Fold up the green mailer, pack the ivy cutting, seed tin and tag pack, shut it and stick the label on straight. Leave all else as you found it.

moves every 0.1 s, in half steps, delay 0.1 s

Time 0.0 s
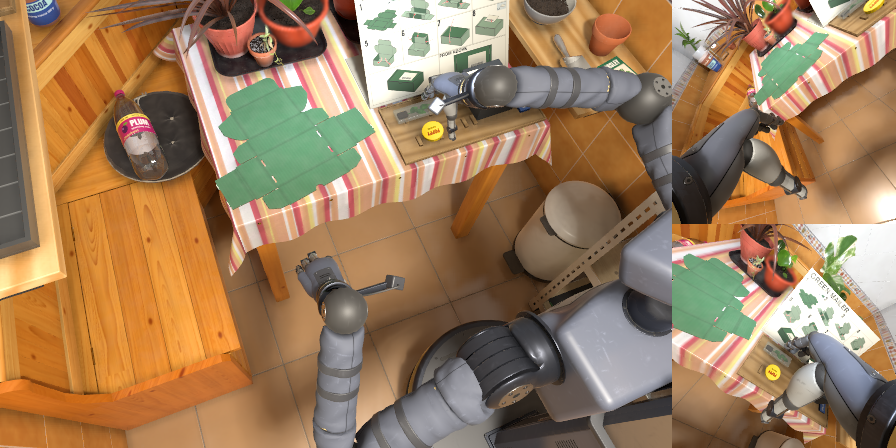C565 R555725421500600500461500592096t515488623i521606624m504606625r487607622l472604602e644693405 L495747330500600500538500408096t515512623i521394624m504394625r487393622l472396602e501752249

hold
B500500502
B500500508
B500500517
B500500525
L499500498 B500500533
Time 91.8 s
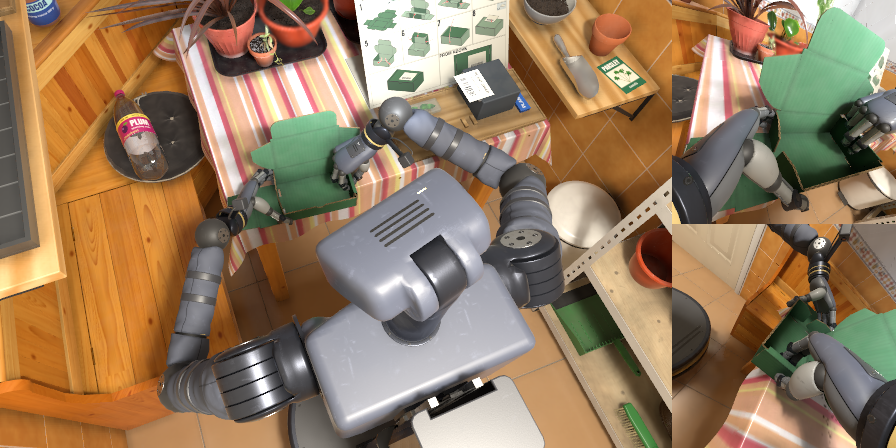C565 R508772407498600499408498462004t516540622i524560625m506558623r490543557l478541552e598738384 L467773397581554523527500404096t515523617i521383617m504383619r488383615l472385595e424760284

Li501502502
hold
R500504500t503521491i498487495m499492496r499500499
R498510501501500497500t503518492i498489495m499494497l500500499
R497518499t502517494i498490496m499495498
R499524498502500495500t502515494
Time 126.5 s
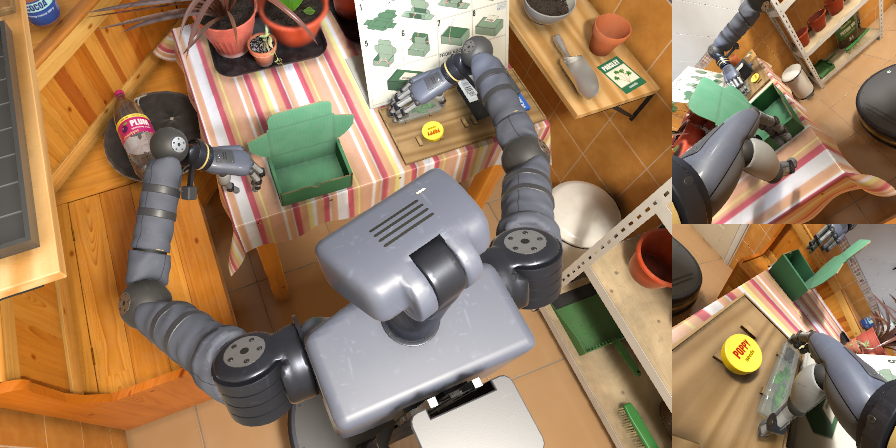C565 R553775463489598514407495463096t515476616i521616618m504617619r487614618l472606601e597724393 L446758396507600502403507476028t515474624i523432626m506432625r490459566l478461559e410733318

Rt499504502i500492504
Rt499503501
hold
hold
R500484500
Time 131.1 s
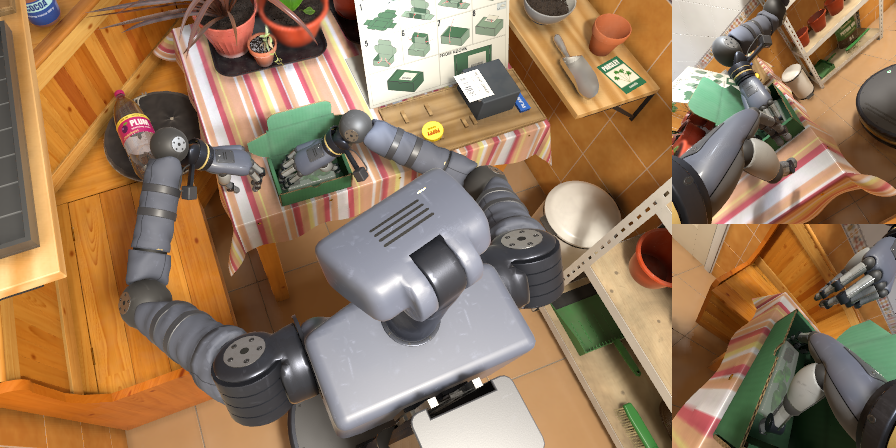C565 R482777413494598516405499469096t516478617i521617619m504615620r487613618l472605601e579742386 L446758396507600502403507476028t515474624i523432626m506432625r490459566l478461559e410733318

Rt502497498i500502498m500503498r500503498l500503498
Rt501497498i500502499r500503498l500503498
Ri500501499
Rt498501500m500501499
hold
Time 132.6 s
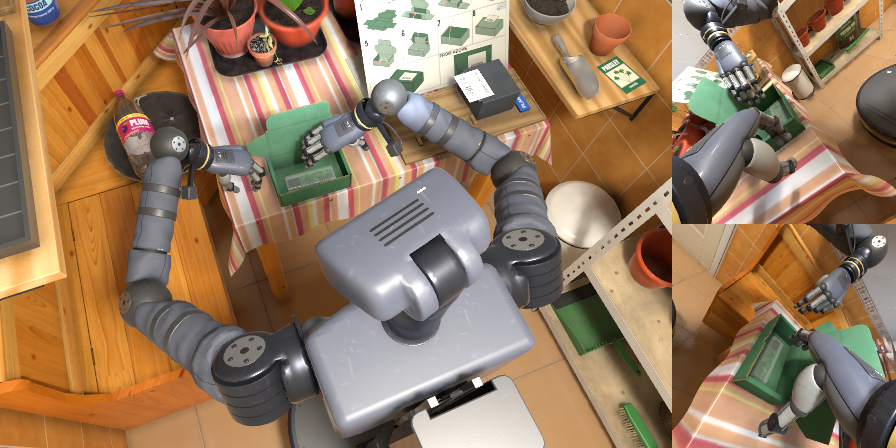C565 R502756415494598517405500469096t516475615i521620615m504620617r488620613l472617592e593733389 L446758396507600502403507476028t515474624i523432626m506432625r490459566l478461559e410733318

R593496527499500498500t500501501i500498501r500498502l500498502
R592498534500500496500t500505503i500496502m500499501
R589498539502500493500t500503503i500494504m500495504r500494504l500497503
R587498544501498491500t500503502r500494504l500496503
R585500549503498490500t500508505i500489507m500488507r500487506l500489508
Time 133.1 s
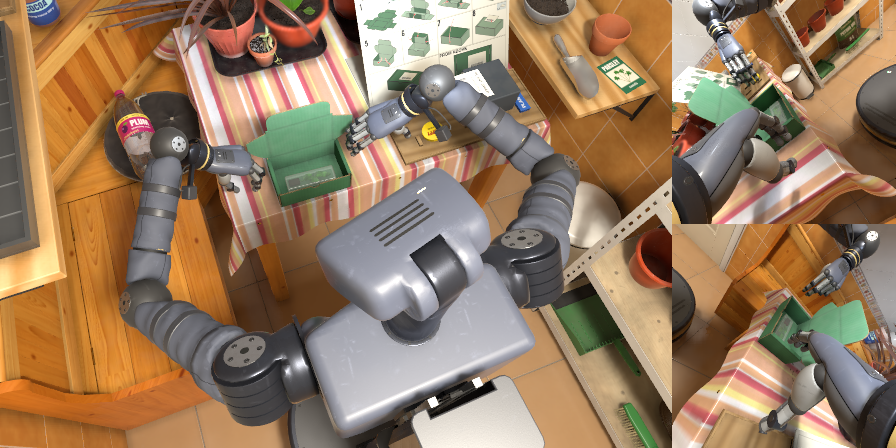C565 R527755424497598518405503468096t515478618i521615619m504617619r488616617l472614595e612728384 L446758396507600502403507476028t515474624i523432626m506432625r490459566l478461559e410733318

R582500555505498490500t500508505i500489506m500488506r500494503l500490507
R582498555505498490500t500508504i500485505m500487504r500489502l500490507
R582498553503498490500t500509503i500494502m500489501r500490501l501493504
R579500551502496489500t500513502i500490500m500488500r500487501l501494503
R577500550504496488500t500510501i500491500m500490500r500494500l500496502
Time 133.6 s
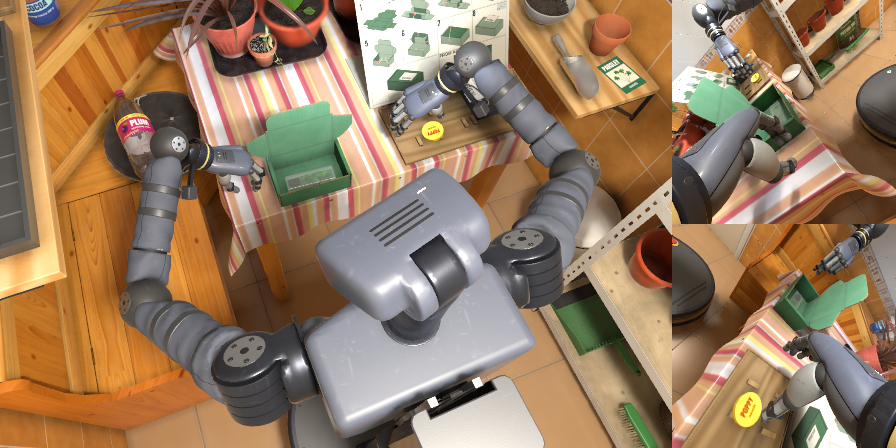C565 R551755439505598520407512466094t515491624i521600626m504599625r488599622l472600605e619722383 L446758396507600502403507476028t515474624i523432626m506432625r490459566l478461559e410733318

R560500540i500497500m500495500r500495500l500498501
R533498520t500504500i500497500m500497500r500497500
R511498507501500497500t500502500i500499500m499500500l500496502
Rt500506501i500496500m500498500
Rt500501500i500501500m500499500l500498501
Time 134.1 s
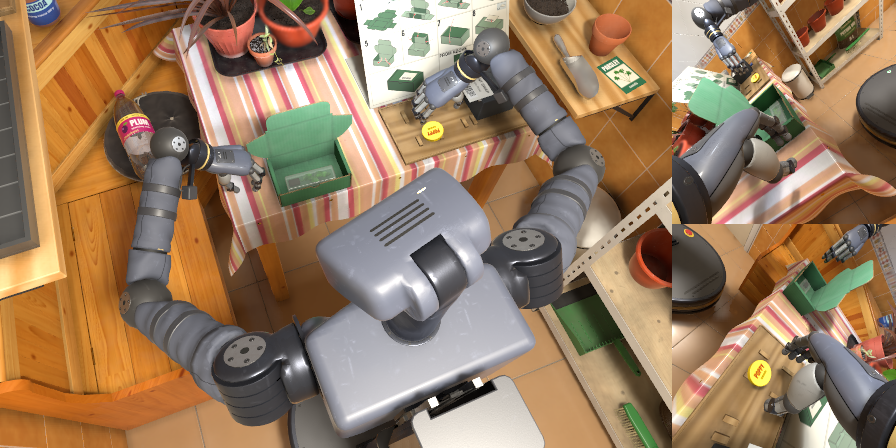C565 R562755446510597522408517465076t515501624i521592626m504591625r488592622l472595607e620720383 L446758396507600502403507476028t515474624i523432626m506432625r490459566l478461559e410733318

Rt500505500i500499500m500498500l500499501
Rt500500499m500501500
R499516498501500497500t500502500m500499500
R497546499504500492500t500498500m500501500
R497566499503500490500
R499566498502500493500
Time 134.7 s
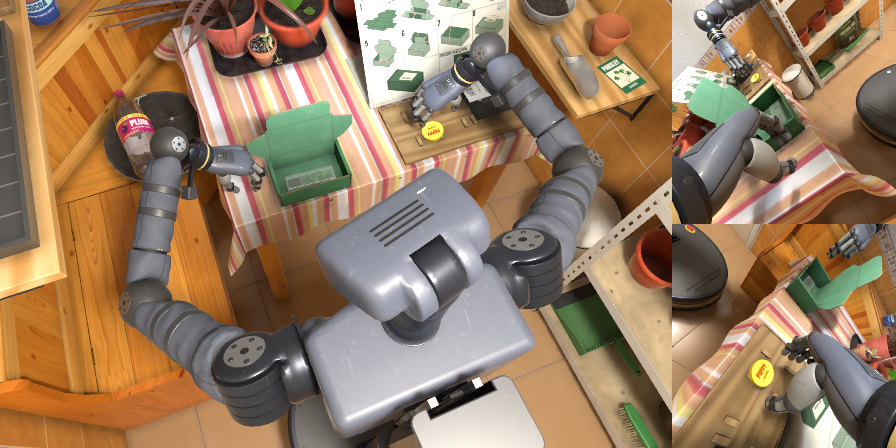C565 R562759446513596524408520466071t515504625i521590626m504590625r488592622l472593608e619721383 L446758396507600502403507476028t515474624i523432626m506432625r490459566l478461559e410733318

R500556500
R499546498502500499500
R499532498
Rt500503500i500498500m500496500r500496500l501493501
R503522503t500511500i501491500m500488500r500488500l501484501
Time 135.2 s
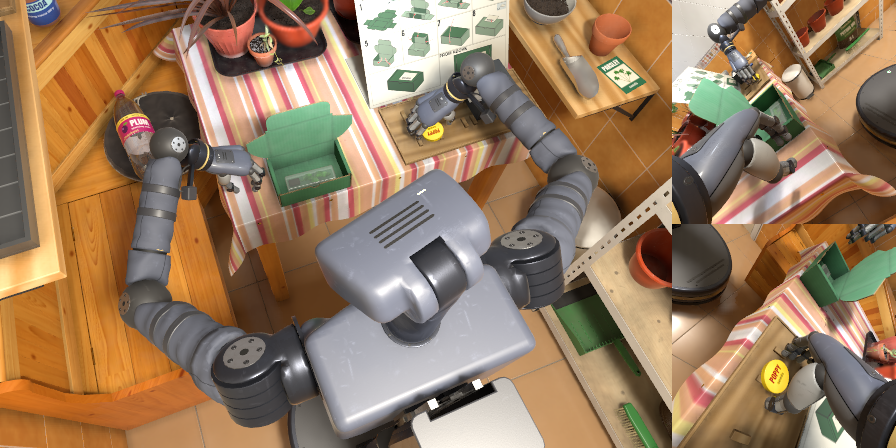C565 R561771445515596525409523466071t515503625i520588626m504591625r488592622l472593608e618725381 L446758395507600502403507476028t515474624i523432626m506432625r490459566l478461559e410733318

Rt500511500i501489500m500488500r500488500l500486501
Rt500511500i501488500m500488500r500488500l500495500
Rt500509500i500493500m500495500r500495500l500498500
R511518502t500503500i501495500m500496500r500496500
Rt499503500i501495501l500498500
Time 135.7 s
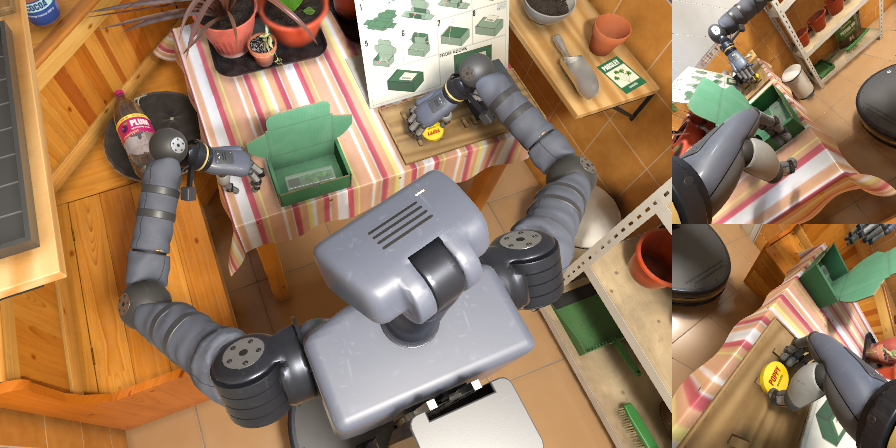C565 R560772445513596524409522466045t515517625i520579625m504575626r488576622l473578609e618726381 L446758395507600502403507476028t515474624i523432626m506432625r490459566l478461559e410733318

hold
Rt500501500i500501500r500496500l500497500
Rt501506499i499499499m500497499r500495500l500496500
R503506501t501510498i499497499m500496499
hold
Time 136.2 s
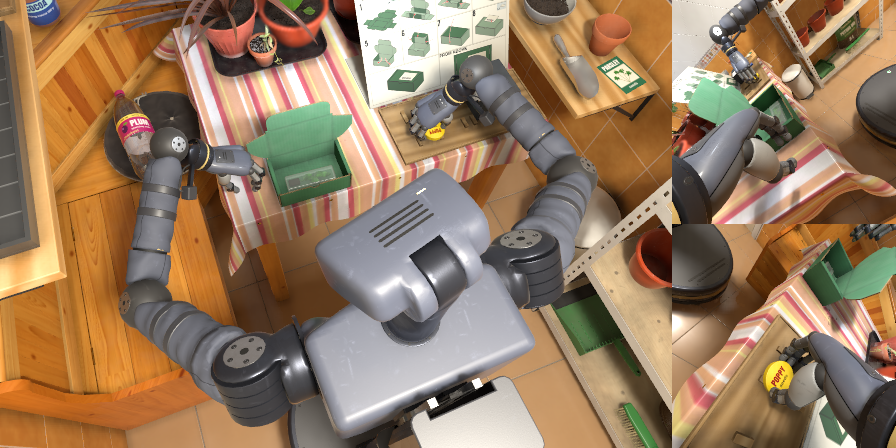C565 R561773446516596525409524466043t514518625i521576625m504575626r488572622l473574609e618726381 L446758396507600502403507476028t515474624i523432626m506432625r490459566l478461559e410733318

Rm500495499l500499500
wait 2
R503502503t501505500i500498500m500498500
R505498502t500501500i500501500m501500500
R507496502t500498500i500502500m500502500r500502500l500502500
R507496502t500499500i500501500m500500499r500501500l500501500
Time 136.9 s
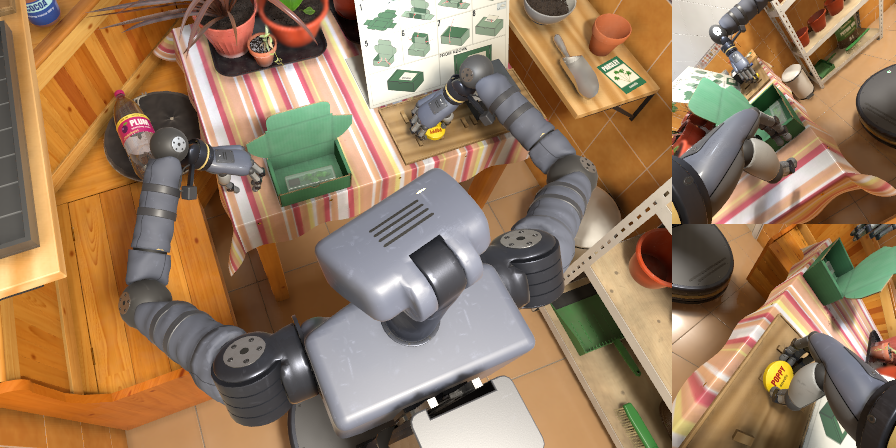C565 R562773446516596525409524466043t514518624i521576625m504576626r488570622l472572609e618725381 L446758396507600502403507476028t515474624i523432626m506432625r490459566l478461559e410733318

R507496502t500498500i500501500m500501500r500502500l500502500
R505498502t500499500r500501500l500501500
R505498502t500491500i500509500m500509500r500512500l500513500
R505500502t500496500i500503500m500504500r500509500l500509500
R505500502t501490500i500509500m500510500r500513500l501511500
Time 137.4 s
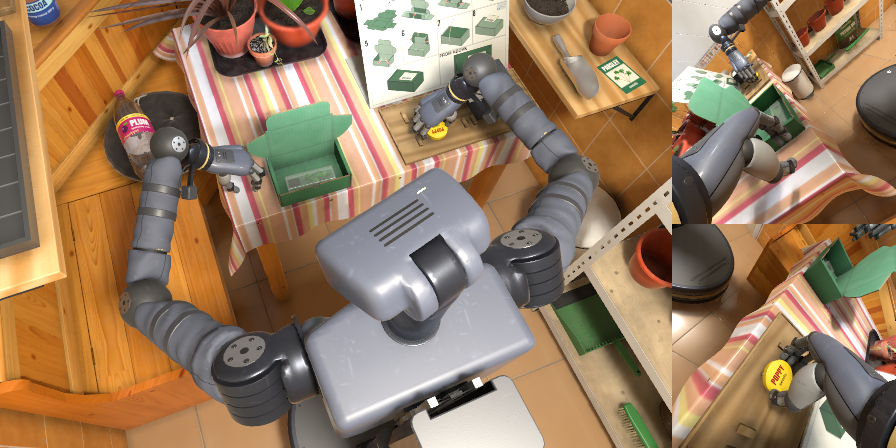C565 R564772447516596525409524466054t514513624i521582625m504581626r488578622l472581610e619725381 L446758396507600502403507476028t515474624i523432626m506432625r490459566l478461559e410733318

R505500502r500509500l501506500
R505504502498500507500
R504508500494500513500l500503499
R504510500493500515500t500499500i500501500r500502500
R503510501495500515500t500499500
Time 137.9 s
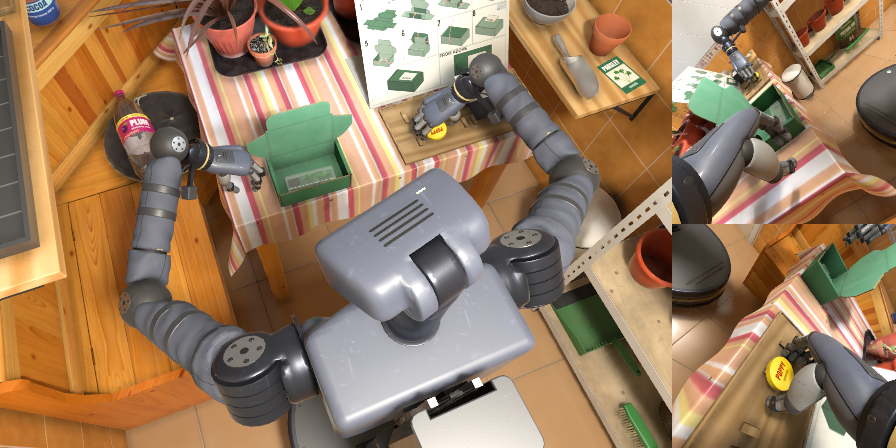C565 R565773447510597522408517465069t515505624i521588625m504589626r488589622l473590609e619725380 L446758396507600502403507476028t515474624i523432626m506432625r490459566l478461559e410733318

R500508500497500510500e504500499
R500506500i501502500
R500506500
Ri501503500
Ri500504500
hold
Rt500502500i500501500r500498500l499500500
R496508500500500496500t500506500i500498500m500499499
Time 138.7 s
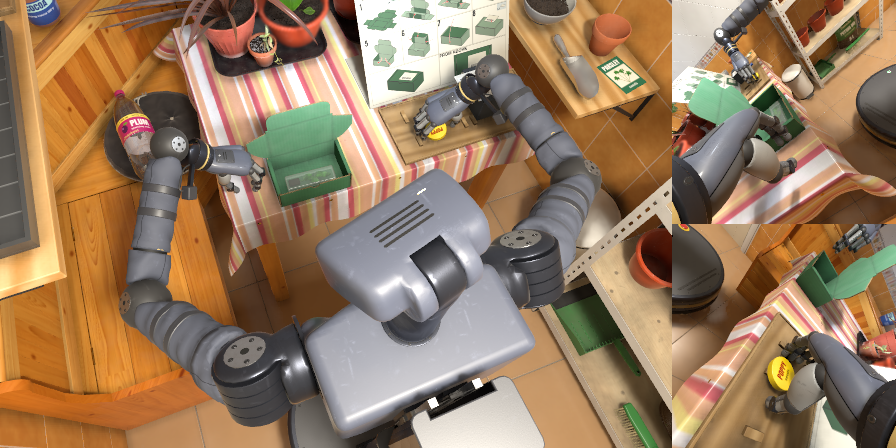C565 R565774447503598520407510465069t515504624i521588625m504589626r488590622l473590609e620726380 L446758396507600502403507476028t515474624i523432626m506432625r490459566l478461559e410733318

R492510501502500493500t500508500i500496500m500498499r500493500l500495500
R494510502502500493500t500509500i500495500m500497500r500493500l500495500
Rt500508500i500495500m500496500r500493500l500495499
Rt500507500i500494500m500495500r500495500l499498498
Rt500506500i500494500m500495500r500495500l499497498
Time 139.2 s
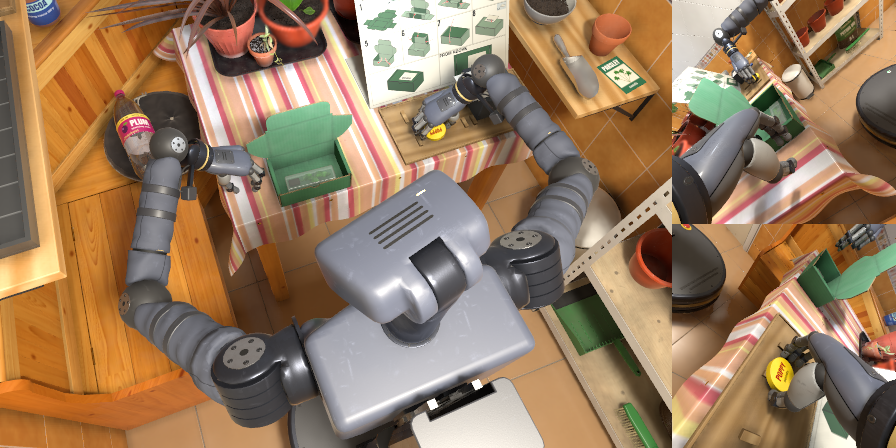C565 R564774447505598520407512465055t515514624i521584625m504586625r488582622l473582611e619726381 L446758395507600502403507476028t515474624i523432626m506432625r490459566l478461559e410733318

Rt500505499i499493500m500496500r500496500
Rt500506499i499492500m500496500r500497500l500498500
Rr500497500l500498500
Rt500507499i500493500
hold
Rl500499500
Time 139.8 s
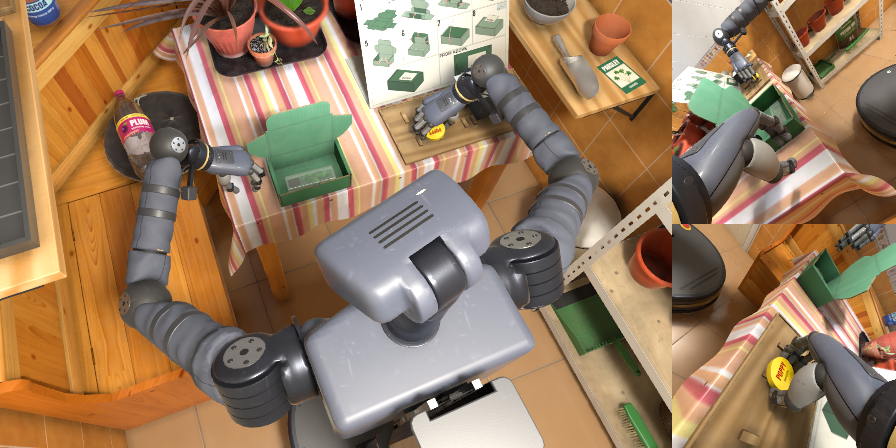C565 R563774447505598520407512465051t515516624i521582625m504582625r488575622l472577609e619726381 L446758395507600502403507476028t515474624i523432626m506432625r490459566l478461559e410733318

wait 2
R504492500
R503470501
R499436503
R494414496
R477422485
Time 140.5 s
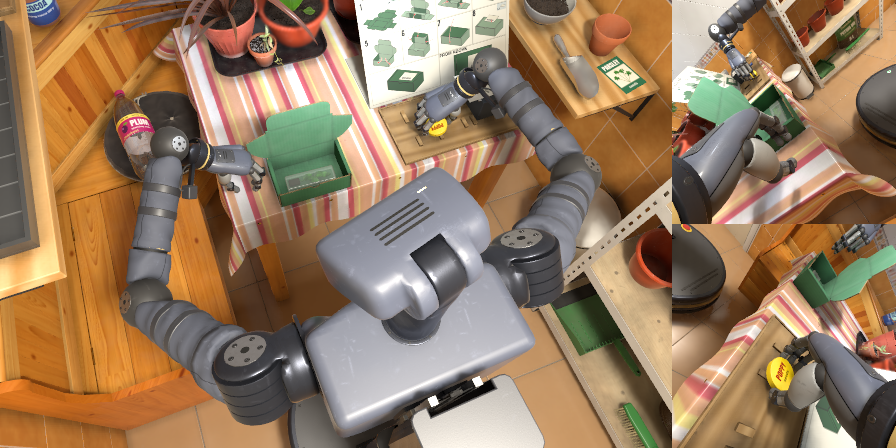C565 R564767447506598521407513465050t515516624i521581625m504581625r488575622l472577609e620723381 L446758396507600502403507476028t515474624i523432626m506432625r490459566l478461559e410733318

R460446474499500503500
R441472462498502505500
R425490453498502507500
R419498449496502508500
R418500447496502508500
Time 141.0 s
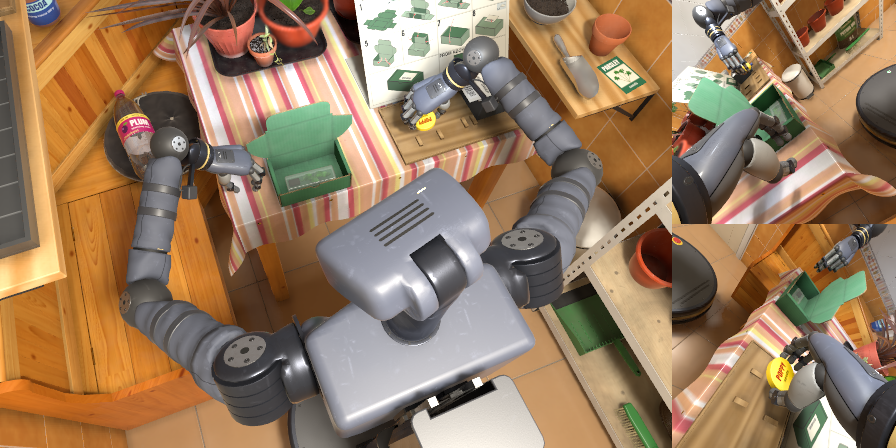C565 R551755439504598520407510466050t515516624i521581625m504581625r488575622l472577609e619722383 L446758396507600502403507476028t515474624i523432626m506432625r490459566l478461559e410733318

R416500446496502508500e482514504
R416500448496504508500
R417500450499502509500
R415502451498502507500
R412502458498502505500
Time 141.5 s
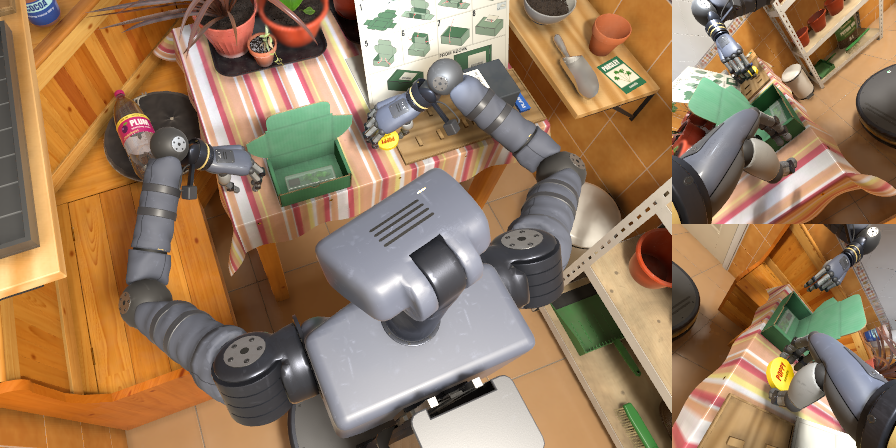C565 R528755425497598518405503468050t515516624i521581625m504581625r488575622l472577609e613727384 L446758396507600502403507476028t515474624i523432626m506432625r490459566l478461559e410733318

R408502466
R406504471
R405504476
R406504478
R411506478
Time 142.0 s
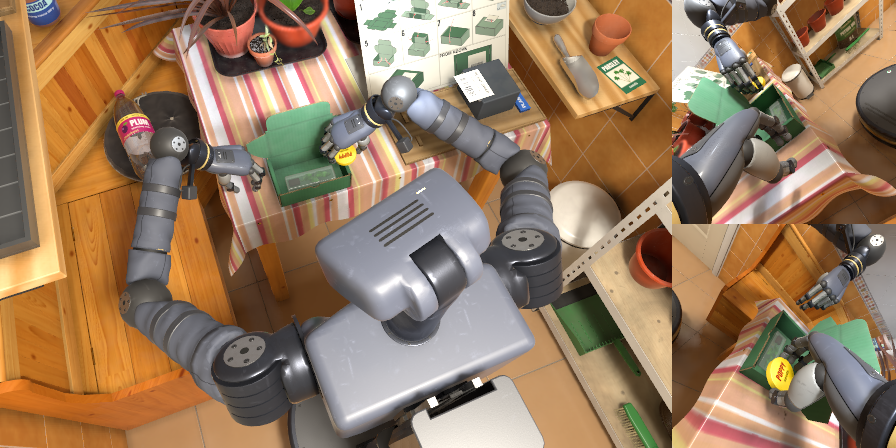C565 R502755416495599516405501469050t515516624i521581625m504581625r488575622l472577609e595732389 L446758396507600502403507476028t515474624i523432626m506432625r490459566l478461559e410733318

R423510482
R437512487
R463508493501500502500
R486504497
hold
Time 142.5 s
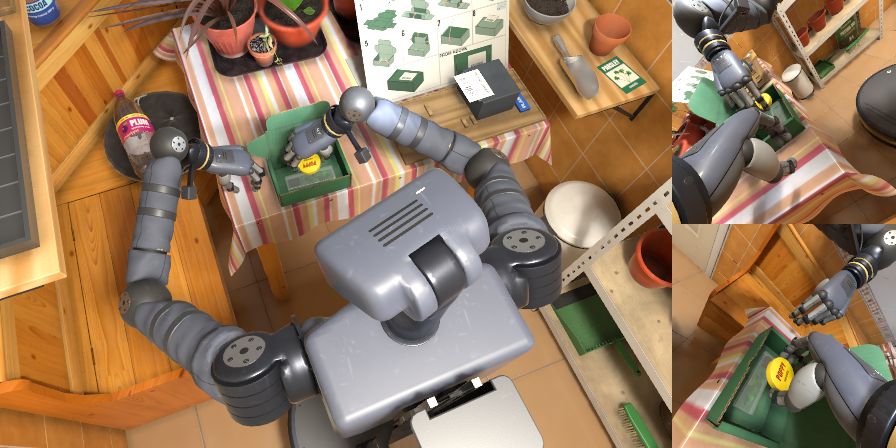C565 R483758412495599517405501469050t515516624i521581625m504581625r488575622l472577609e579734391 L446758396507600502403507476028t515474624i523432626m506432625r490459566l478461559e410733318

hold
Rt502508500
hold
R500502500
R501522502
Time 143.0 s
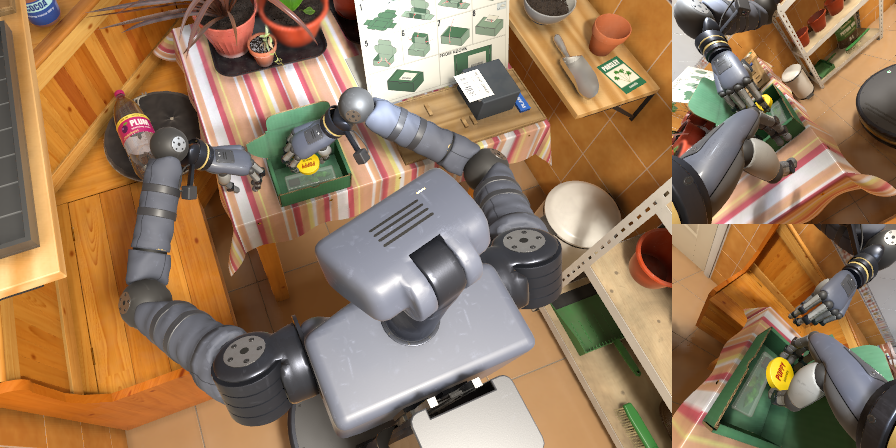C565 R483758411495598517405500469050t516516625i521581625m504581625r488575622l472577609e579734391 L446758396507600502403507476028t515474624i523432626m506432625r490459566l478461559e410733318

R501546502500498500500
R503554501t499508499
R502552499
R500542500
R499528498
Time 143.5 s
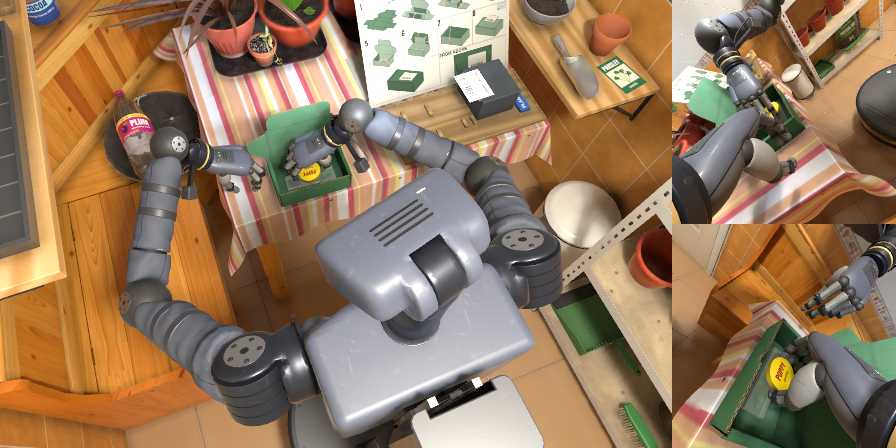C565 R483769412495598517405500468050t515516625i521581625m504581625r488575622l472577609e580738388 L446758396507600502403507476028t515474624i523432626m506432625r490459566l478461559e410733318

R500514500
hold
hold
Rt500506500i500496500
Rt500502500i500499500m500499500
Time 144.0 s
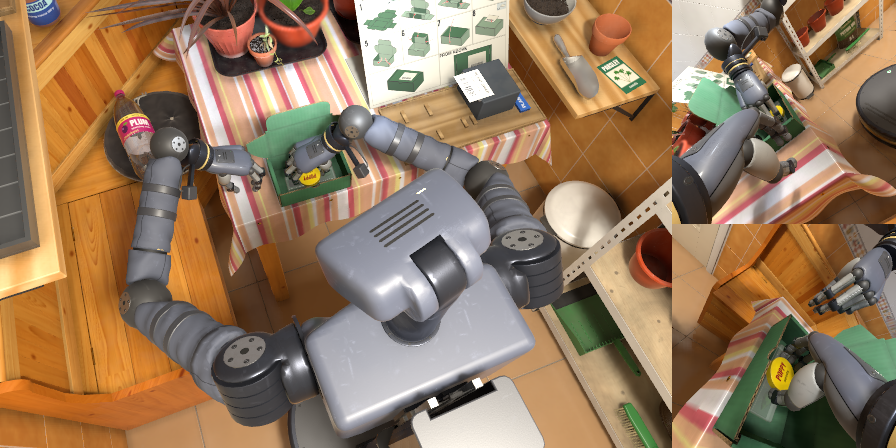C565 R483773412494598517405500468050t515516625i521581625m504581625r488575622l472577609e580740387 L446758396507600502403507476028t515474624i523432626m506432625r490459566l478461559e410733318

Rt500499500i500501500m500501500r500501500l500501500
Rt500498500i500502500m500503500r500503500l500503500
Rt500497500i500504500m500504500r500504500l500504500
Rt500496500i500505500m500505500r500505500l500505500
Rt500490500i500511500m500507500r500514500l500513499
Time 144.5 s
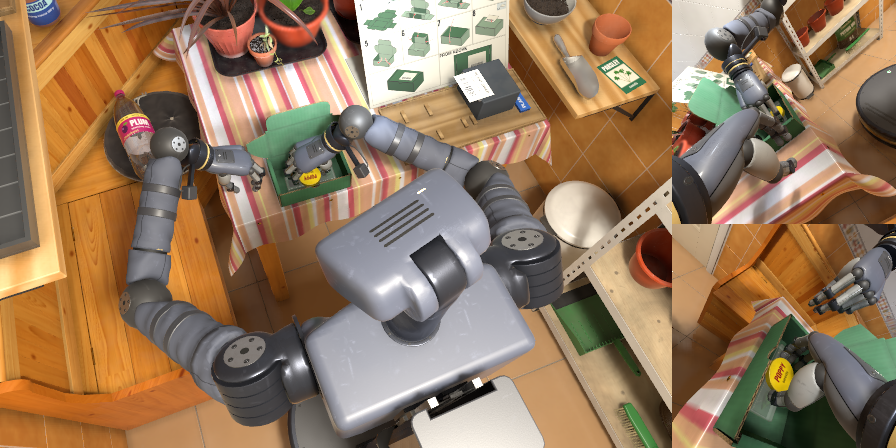C565 R483773412494598517405500468056t515513625i521583625m504585625r488578622l472580609e580740387 L446758396507600502403507476028t515474624i523432626m506432625r490459566l478461559e410733318

Ri500511500m500505500
Ri500510499
Rr500502499
R500496500
R500472500i500497500
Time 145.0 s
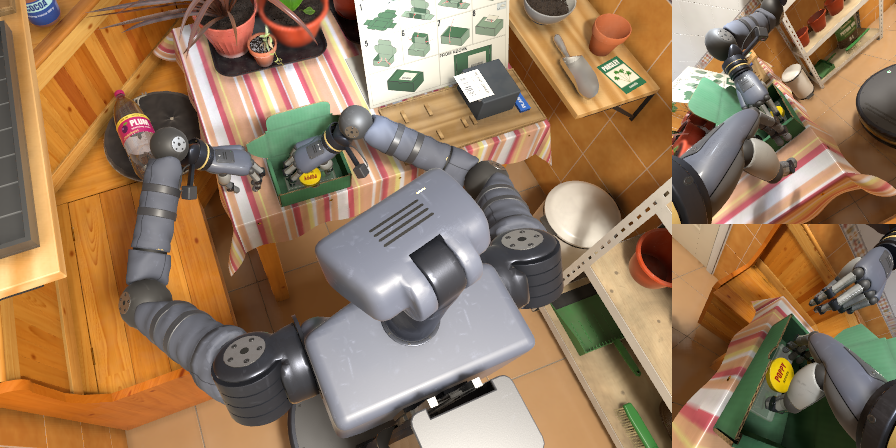C565 R483773412495598516405500468075t515503625i521596625m504590625r488591622l472592608e580740387 L446758396507600502403507476028t515474624i523432626m506432625r490459566l478461559e410733318

R502446499i500494501
R511428500i500494501
R527424503
R557444511
R586472519
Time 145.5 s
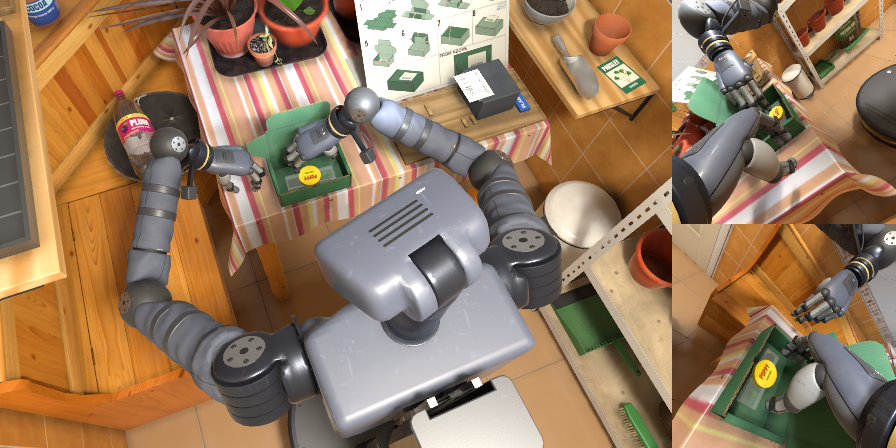C565 R487757412494598517405500468072t515503625i521590626m504590625r488591621l472592608e581735391 L446758396507600502403507476028t515474624i523432626m506432625r490459566l478461559e410733318

R601488524
R603494525
R602496526
R600494529498502501500t500498500i500503500m500503500r500503500l500502499
R598494534496516500500
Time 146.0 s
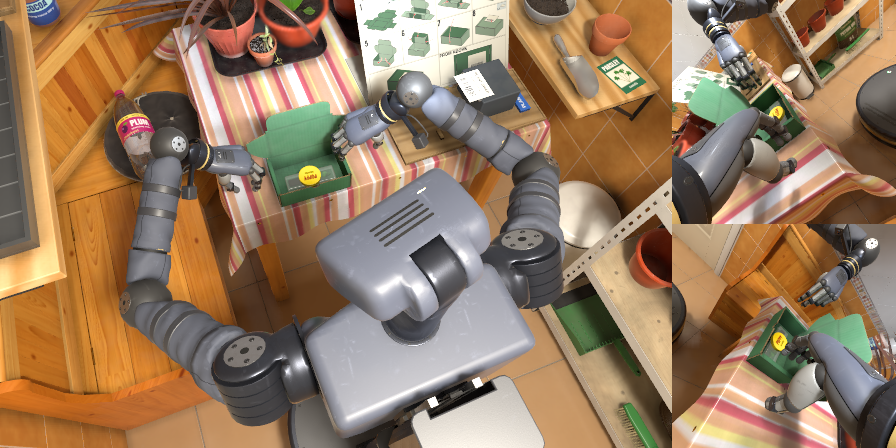C565 R515754419494598517405500468072t515503625i521590626m504590625r488591621l472592608e603731387 L446758396507600502403507476028t515474624i523432626m506432625r490459566l478461559e410733318

R596494539494532500500t500495500i500505500m500505500r500505500l500505498
R595492541494538500500l500505498
R593490544494538500500t500495500i500505500m500505500r500505500l500506497e565466469
R593492544494538500500t500496500
R594492546494538500500t500495500i500505500m500505500r500505500l500505498
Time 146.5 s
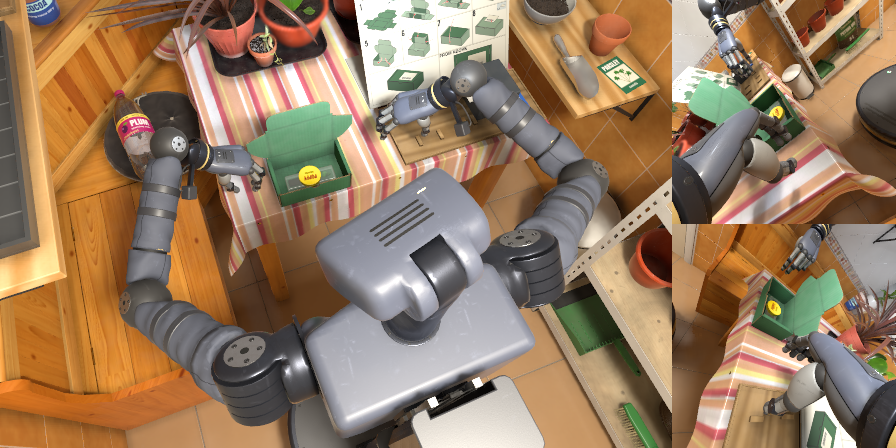C565 R542752430498599512400498498086t515496625i521598626m503597625r488598621l473596606e623724378 L446758396507600502403507476028t515474624i523432626m506432625r490459566l478461559e410733318

R594492546494538500500r500504500
R594490546494538500500t500496499i500504499m501505500r500505500l499506497
R594490546494538500500t500497499i500503499m501504500r500504500l499505497
R594492546494538502500t500495499i500504499m500505500r500505500l499505497
R593492544494538502500t500496498i500505498m500504499r500504499l500504498
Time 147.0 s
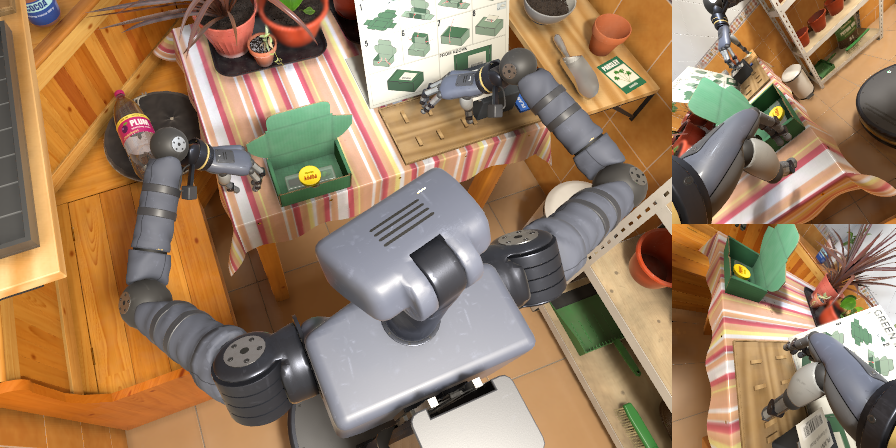C565 R568749442500600506406498535096t515490624i521602625m504604625r488605621l472601604e635716370 L446758396507600502403507476028t515474624i523432626m506432625r490459566l478461559e410733318

R594492546494538500500t500498499r500502500l500505497
R593492548494538500500t500495498i500505498m500504498r500504498l500506496
R591496549494540500500t501498500i500503499m500502499r500502499
R588498552496542500500t500495498i500504498m500504498r500503498l499505497
R587502555499542498500m500502499
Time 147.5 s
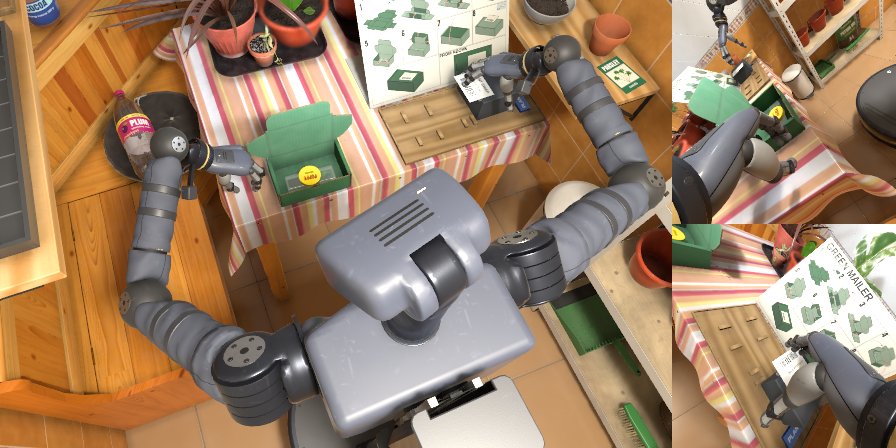C565 R594748455499600500426499567096t515484622i521609623m504609624r487610620l473605602e639711367 L446758396507600502403507476028t515474624i523432626m506432625r490459566l478461559e410733318

R583506561499544498500l499503498
R580510564500546500500l500502499
R575512564502546499500t500501500
R569510559501542497500
R542506538501526497500l500501499
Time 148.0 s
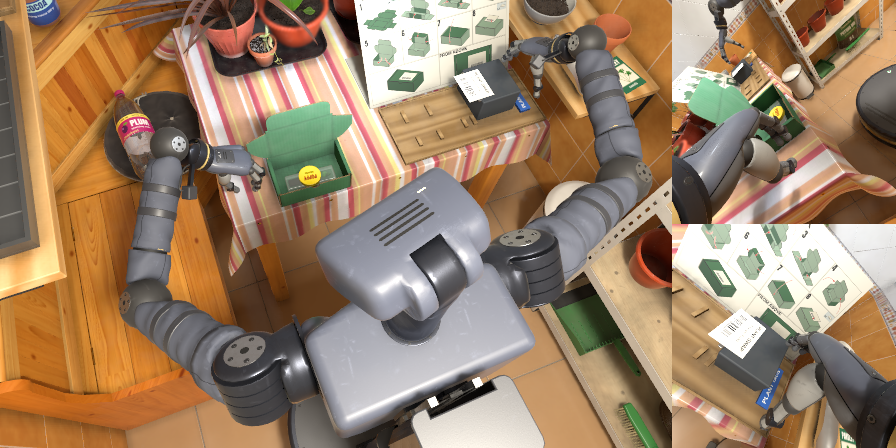C565 R617750472499600499460500592096t515482620i521611621m504611623r487612619l472609599e635712372 L446758396507600502403507476028t515474624i523432626m506432625r490459566l478461559e410733318

R515502516501510497500
R502500506
R500500500l499503498
hold
hold
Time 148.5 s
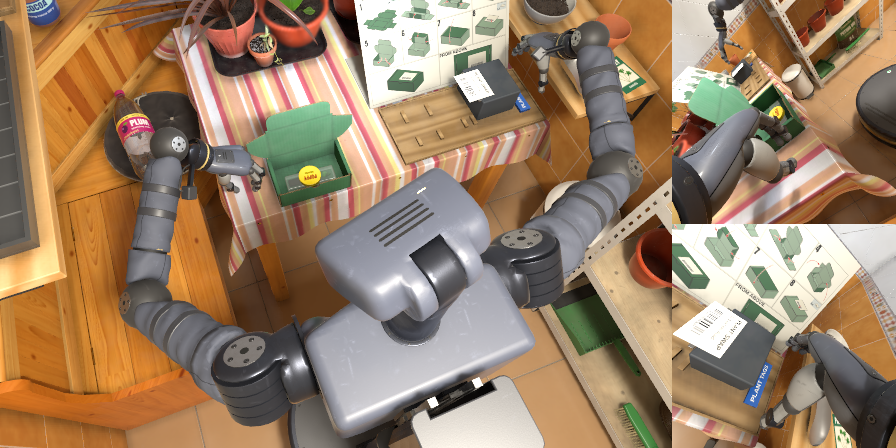C565 R621751475500600500468500595096t515483620i521611621m504611623r487612619l472609599e632713375 L446758396507600502403507476028t515474624i523432626m506432625r490459566l478461559e410733318

R501528502t500499499i500501499m500502499r500502499l500501499
R502558506500498500500t500498498i500502498m500503498r500503498l500501499
R501570508e489518504
R503568507l500503497
R501562504
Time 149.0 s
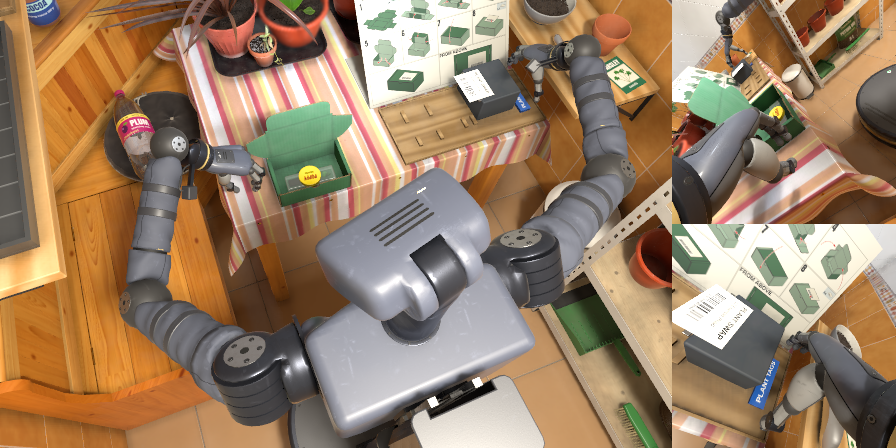C565 R621763477500600500467500594096t515481619i521613620m504614621r487614617l472609599e631716375 L446759396507600502403507476028t515474624i523432626m506432625r490459566l478461559e410733318

R500556500l500503498
R500548500500498500500
R500538500
R498520501
R500506500
